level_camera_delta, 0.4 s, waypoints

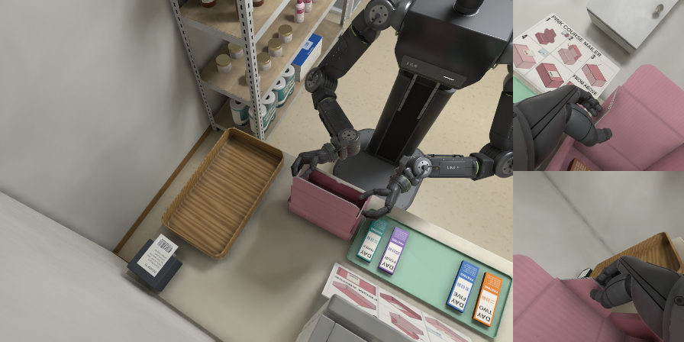R 62 995 470, -44 11 -89, -90 0 44, 0, tips 13 36 103, 17 47 104, 4 47 104, -11 48 102, -23 46 92. L 244 995 375, -98 16 -7, -7 0 100, 32, tips 13 -18 104, 17 -63 104, 3 -63 104, -11 -57 102, -23 -59 92. Base. Camera 1162, -7 89 45, 100 7 0

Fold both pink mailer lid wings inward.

R501502500500507500500t500511496i500493497m500495498r500498499l500500500 L500501502500508500496t500499500i501502500m500504501r500498500l500499500 B500500500
